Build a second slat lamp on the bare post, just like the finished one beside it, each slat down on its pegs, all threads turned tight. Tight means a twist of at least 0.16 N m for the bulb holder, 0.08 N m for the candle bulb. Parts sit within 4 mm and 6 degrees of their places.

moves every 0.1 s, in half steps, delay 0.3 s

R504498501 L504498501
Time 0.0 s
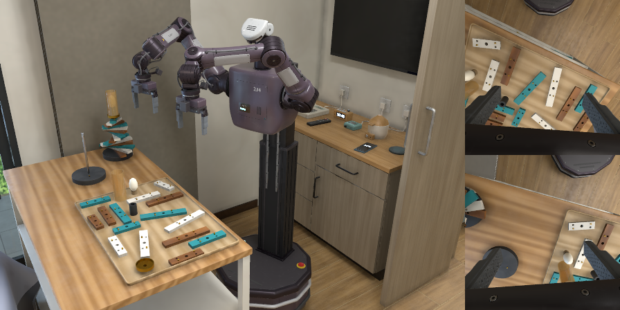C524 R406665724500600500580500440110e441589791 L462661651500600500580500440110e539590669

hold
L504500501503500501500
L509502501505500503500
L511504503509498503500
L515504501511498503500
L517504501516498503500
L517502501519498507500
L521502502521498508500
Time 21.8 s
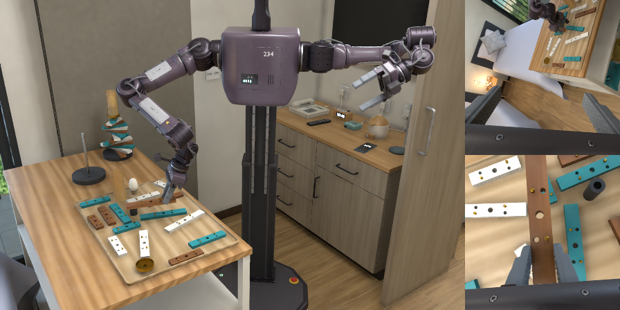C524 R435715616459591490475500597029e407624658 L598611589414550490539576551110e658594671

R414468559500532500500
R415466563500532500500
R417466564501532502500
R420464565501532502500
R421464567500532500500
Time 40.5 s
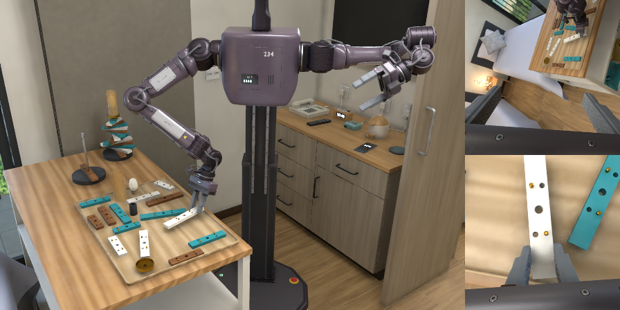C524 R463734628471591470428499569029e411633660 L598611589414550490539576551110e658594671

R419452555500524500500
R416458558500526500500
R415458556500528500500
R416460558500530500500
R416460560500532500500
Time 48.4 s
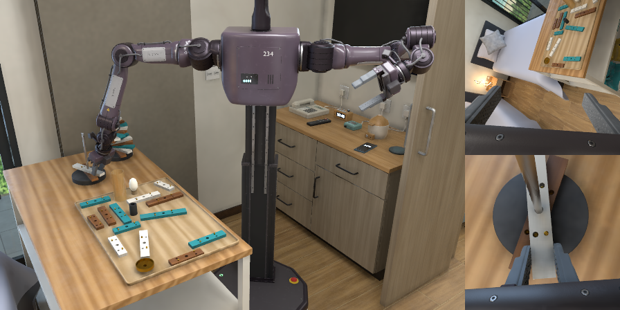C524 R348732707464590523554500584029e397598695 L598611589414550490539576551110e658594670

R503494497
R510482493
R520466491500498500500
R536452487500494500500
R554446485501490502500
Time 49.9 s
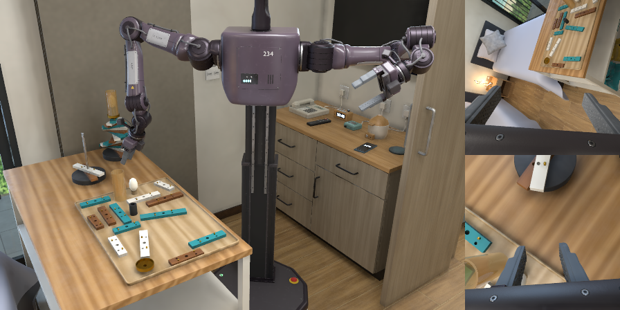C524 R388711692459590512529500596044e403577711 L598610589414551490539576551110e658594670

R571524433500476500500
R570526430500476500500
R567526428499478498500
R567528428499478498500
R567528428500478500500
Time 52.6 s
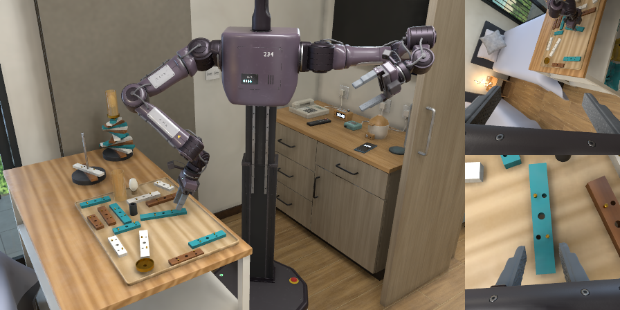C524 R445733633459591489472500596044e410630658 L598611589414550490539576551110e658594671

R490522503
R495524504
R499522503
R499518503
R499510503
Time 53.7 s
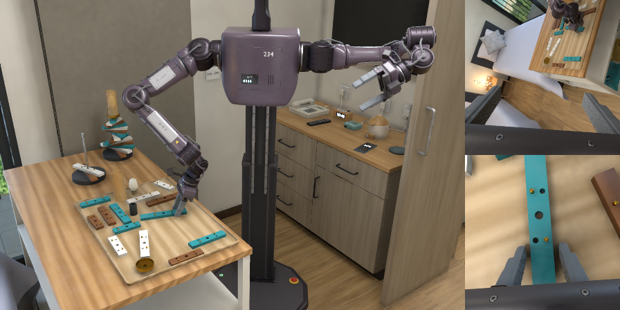C524 R444740634459591489472500596044e411631658 L598611589414550490539576551110e658594671

R499500503498500501470
R499500503
R499498503
R498484501
R497466503
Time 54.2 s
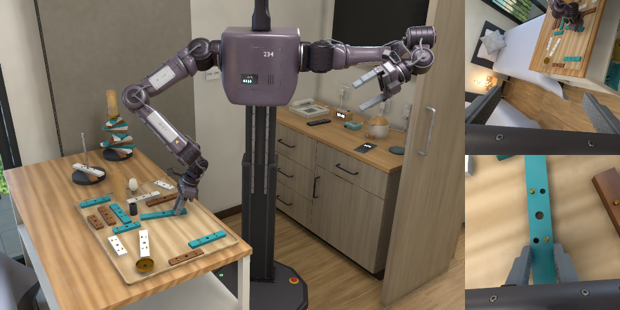C524 R444740633459590488472500596029e410631658 L598611589414550490539576551110e658594671

R495442506500502500500
R492424509500504500500e485476505
R478412517500506500500e482462508
R465408528501508502500e469452520
R452416540501508502500e463444543
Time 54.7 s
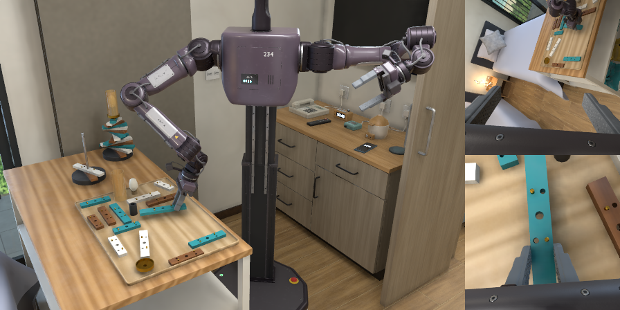C524 R444733634459591488473500596029e408629660 L598611589414550490539576551110e658594671

R440428548500508500500e460430573
R430440558500510500500
R425448561500510500500
R424456564500510500500
R424460564500510500500
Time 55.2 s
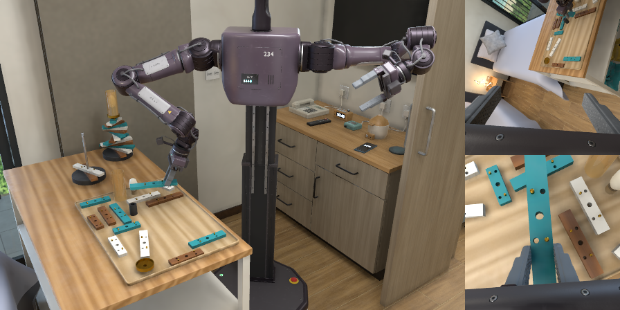C524 R434709642459591491479501598029e399614671 L598611589414550490539576552110e658594671

R422462565500510500500
R422464565500510500500
R422464565500510500500e556418598
R422466565500510500500
R420466565500510500500
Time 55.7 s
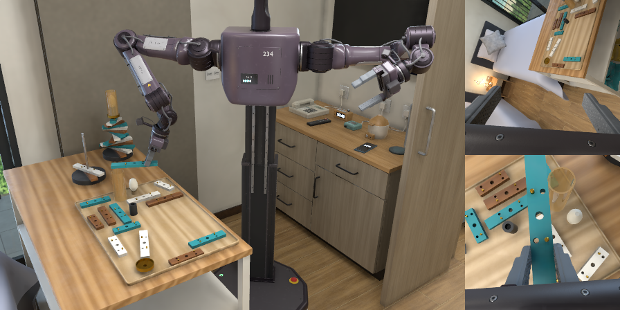C524 R413697659458591495489500599029e399586705 L597610589414550490539576551110e658594671

R419466568501510502500
R420468565499510503500e555458541
R421470567500510500500e549468535
R421470567500510500500e539474525
R421472567501510502500e530480516
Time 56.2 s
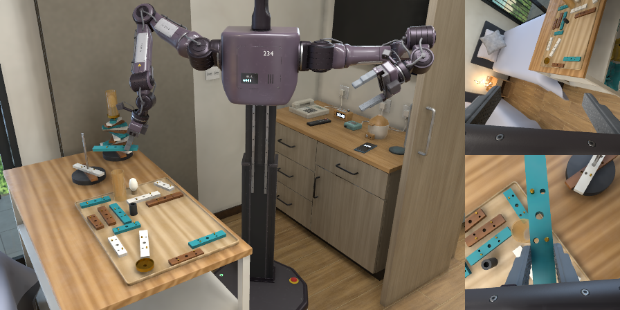C524 R391688677458591499499500600029e416566726 L598610589414550490539576551110e658594670

R421476569501508502500e519490509
R421482567500508500500e511494507
R419488568500508500500e501502502
R422496565500508500500e491510499
R434508557501506502500e484518497
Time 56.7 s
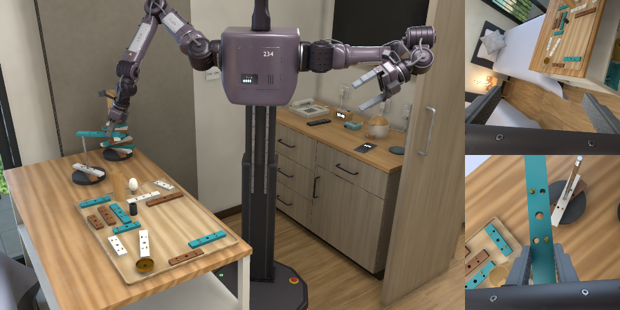C524 R369680695458591503508500600029e426559733 L598611589414551490539576551110e658594670

R447518546501504502500
R469522527
R487522512
R497512505
hold
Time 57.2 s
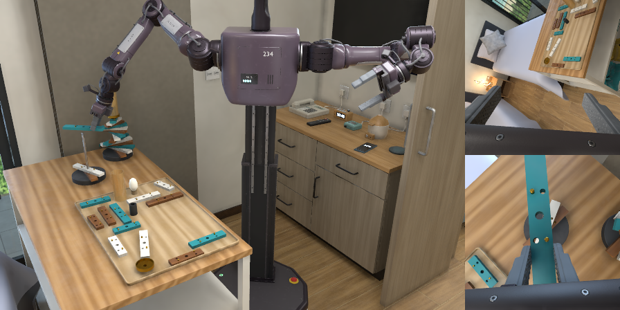C524 R349681711458591506514500599029e423563732 L597610589414551490539576551110e658594670

R503498501
hold
hold
hold
R503500501
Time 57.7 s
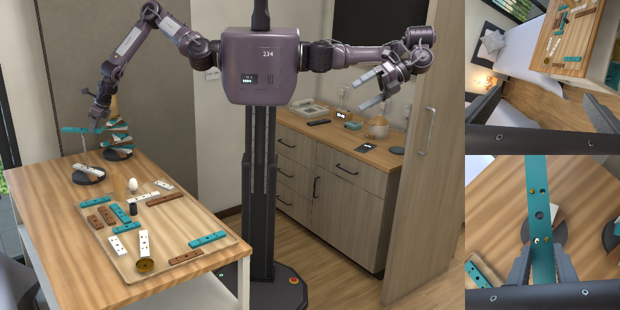C524 R347684712458590506514500599029e421565731 L597610589414551490539576551110e658594670

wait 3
R503500501500502500500
R504504501
R503506501
R501506502
R501510502503500501500
R503512501504500505500
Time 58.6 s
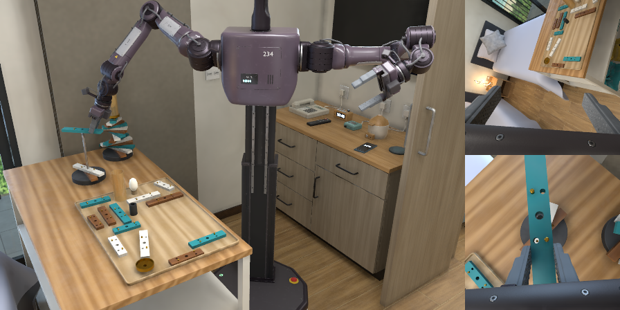C524 R348684712458591506515500599029e421565731 L597610589414551490539576551110e658594670

R503508501503500503500
hold
hold
hold
R502502499503500501500
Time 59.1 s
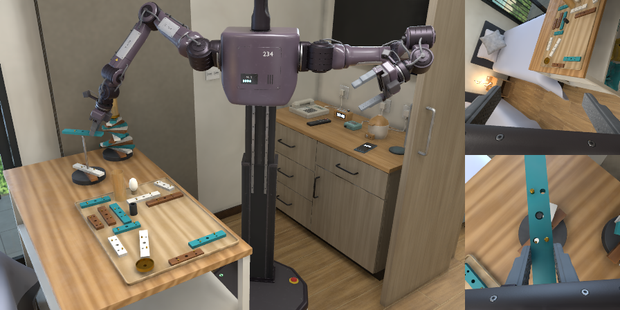C524 R348687712456589508515498599029e419566731 L597610589414551490539576551110e658594670

R502508499503500503500
R502512499503500503500
R503516501500500500500
R503516501494500495500
R501518504491500492500
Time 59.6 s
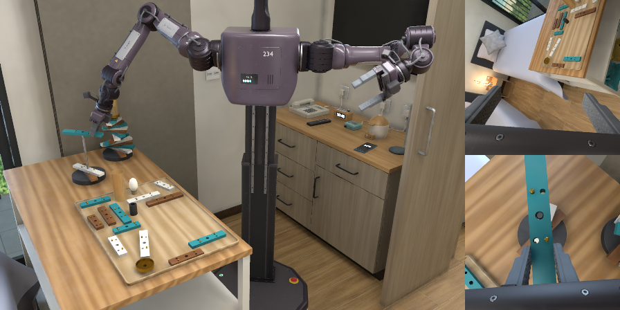C524 R348688712455589510515497599029e418567730 L597610589414551490539576551110e658594670

R501528504
R501540504497500499500e484528497
R501552502e479536494
R500562500e471540482
R501570502e469544476
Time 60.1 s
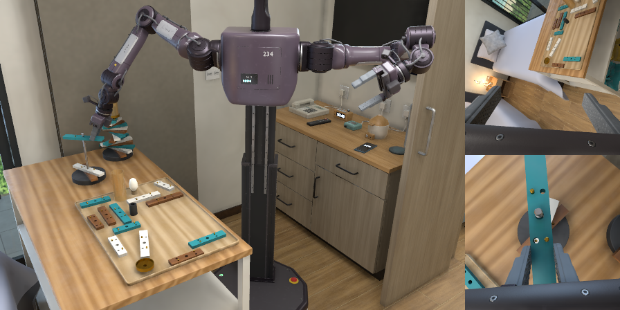C524 R348694712458590507515500599029e416570729 L597610589414551490539576551110e658594670

R503572501e471546474
R503568501e471546469
R503562501e473546467
R503552501
R498540501
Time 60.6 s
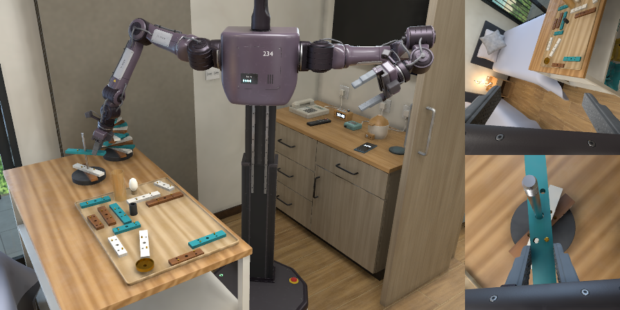C524 R348712712458591506515500599029e408582724 L597610589414551490539576551110e658594670

R494526500501500502500e472516439
R501524502e467512416
R503524503500500500500e478514429
R503520501e488514462
R503508501499500498500e498506486
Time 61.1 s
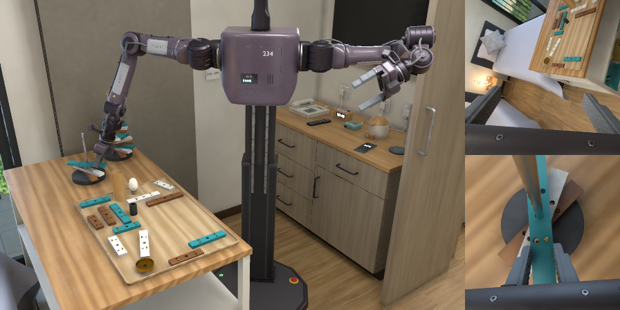C524 R348725712458590507515500599029e401591713 L598610589414551490539576551110e658594670

Re499500496
hold
hold
R503500501500500500515
hold
